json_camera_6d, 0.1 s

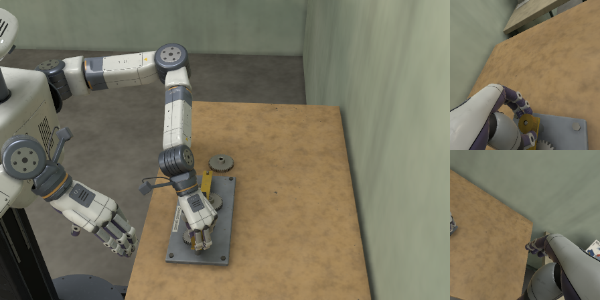R -233 165 973, 1 77 64, 97 14 -19, 96, tips 15 -12 123, 21 106 124, 4 106 125, -13 107 122, -28 104 102. L -75 237 1336, 2 76 65, -54 -54 65, 24, tips 14 -27 124, 24 -66 125, 6 -66 125, -10 -42 56, -22 -41 51. Camera 1105, -1 -77 -64
{"right": {"position": [-0.233, 0.165, 0.973], "rotation": [0.231, -0.627, 0.744, 0.973, 0.138, -0.186], "gripper": 0.096, "thumb": [0.015, -0.012, 0.123], "index": [0.021, 0.106, 0.124], "middle": [0.004, 0.106, 0.125], "ring": [-0.013, 0.107, 0.122], "little": [-0.028, 0.104, 0.102]}, "left": {"position": [-0.075, 0.237, 1.336], "rotation": [-0.839, 0.364, -0.404, -0.544, -0.536, 0.646], "gripper": 0.024, "thumb": [0.014, -0.027, 0.124], "index": [0.024, -0.066, 0.125], "middle": [0.006, -0.066, 0.125], "ring": [-0.010, -0.042, 0.056], "little": [-0.022, -0.041, 0.051]}}

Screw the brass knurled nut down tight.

{"right": {"position": [-0.233, 0.165, 0.973], "rotation": [0.232, -0.627, 0.744, 0.973, 0.139, -0.187], "gripper": 0.096, "thumb": [0.015, -0.012, 0.123], "index": [0.021, 0.106, 0.124], "middle": [0.004, 0.106, 0.125], "ring": [-0.013, 0.107, 0.122], "little": [-0.028, 0.104, 0.102]}, "left": {"position": [-0.074, 0.237, 1.336], "rotation": [-0.961, 0.186, -0.205, -0.277, -0.618, 0.736], "gripper": 0.009, "thumb": [0.015, -0.043, 0.120], "index": [0.023, -0.057, 0.123], "middle": [0.006, -0.059, 0.123], "ring": [-0.010, -0.044, 0.055], "little": [-0.021, -0.042, 0.051]}}
